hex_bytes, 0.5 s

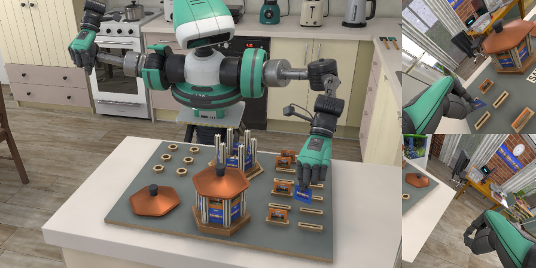R -403 431 1300, 0 100 0, -38 0 -92, 0, tips 13 41 123, 19 51 125, 6 44 68, -10 41 60, -21 40 55. L 250 608 835, -3 99 -10, 50 10 86, 0, tips 15 -38 125, 17 -51 126, 6 -44 66, -10 -41 59, -22 -41 53. Base. Camera 718, -1 47 88, 100 3 0

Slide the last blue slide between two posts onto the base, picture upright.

800800800800800800FFF800800800800800800800800800800800800800800800AF691C66D82C82AC4AFFF800800800800800800800800800800800800800800800800800800
